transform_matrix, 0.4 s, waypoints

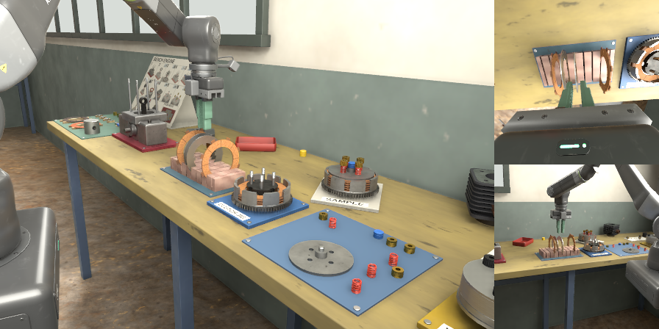R 524 395 143, 0 0 -100, 25 -97 0, 14. Base. Camera 215 -562 360, 39 87 -31, 91 -41 2
matrix: 0.968 0.249 0.002 0.524 0.249 -0.968 0.001 0.395 0.002 0.000 -1.000 0.143; gripper: 0.014
base: 0.000 0.000 0.000

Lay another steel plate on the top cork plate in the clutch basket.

matrix: 0.969 0.248 0.001 0.524 0.248 -0.969 0.002 0.395 0.001 -0.002 -1.000 0.113
